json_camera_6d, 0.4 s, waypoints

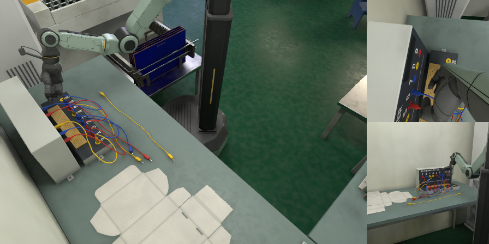R -584 -96 1144, 10 98 -15, -30 17 94, 13, tips 22 34 129, 23 79 130, 8 52 90, -13 48 79. Base. Camera 1761, 0 -63 -78
{"arm": {"position": [-0.584, -0.096, 1.144], "rotation": [-0.949, 0.051, -0.311, -0.299, 0.171, 0.939], "gripper": 0.013, "thumb": [0.022, 0.034, 0.129], "index": [0.023, 0.079, 0.130], "middle": [0.008, 0.052, 0.090], "ring": [-0.013, 0.048, 0.079]}, "base": [0.000, 0.000, 0.000]}

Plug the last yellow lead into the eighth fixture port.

{"arm": {"position": [-0.560, -0.150, 1.137], "rotation": [-0.735, -0.010, -0.678, -0.677, 0.065, 0.733], "gripper": 0.013, "thumb": [0.022, 0.033, 0.129], "index": [0.023, 0.079, 0.130], "middle": [0.008, 0.052, 0.089], "ring": [-0.013, 0.048, 0.080]}, "base": [0.000, 0.000, 0.000]}
